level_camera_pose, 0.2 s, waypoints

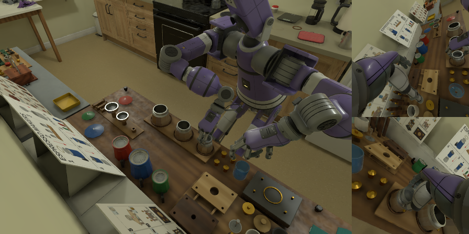R 139 745 626, -7 100 1, -66 -4 -75, 41, tips 16 17 124, 24 73 125, 6 73 125, -10 43 55. L 227 529 381, 0 100 0, 100 0 -6, 90, tips 15 6 125, 24 -99 126, 6 -99 126, -10 -40 66. Base. Camera 832, 0 70 72, 100 0 0
R535686407493600501434496425041t500500500i500500500m500500500r500500500 L557632345500600500600500494090t500500500i500500500m500500500r500500500 B500500500

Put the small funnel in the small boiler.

R535687407493600501434496425027t501501500 Lr500500499
